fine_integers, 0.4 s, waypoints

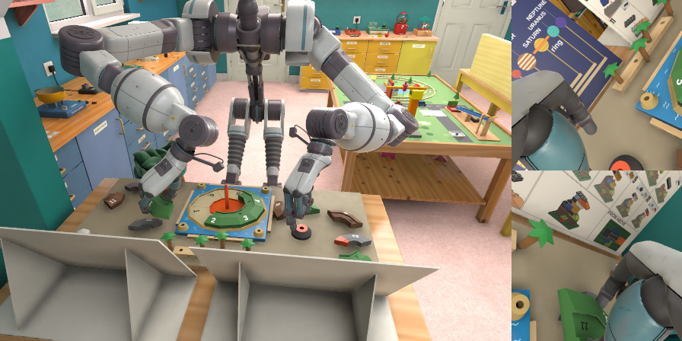R 722 -184 84, -26 -32 -91, 78 -63 0, 28, tips 22 25 153, 22 91 155, 9 56 78. L 736 217 90, 7 8 -99, -89 45 -2, 38, tips 21 -18 153, 21 -98 155, 9 -54 92. Base. Camera 1430 183 648, -85 -10 -52, -12 99 0
72207,-18392,8422,26206,12469,-5753,2837,2153,2482,15346,2226,9105,15484,873,5614,7841,73609,21690,9031,-16038,25869,488,3790,2135,-1763,15324,2096,-9801,15472,897,-5387,9219,0,0,0

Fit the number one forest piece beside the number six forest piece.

66483,-13073,7886,30344,1313,-6894,1285,2250,3853,15138,2395,7752,15272,875,5618,7831,81128,30977,8214,-21971,22057,56,3808,2128,-1775,15325,2089,-9821,15473,797,-5387,9319,31,-48,-4
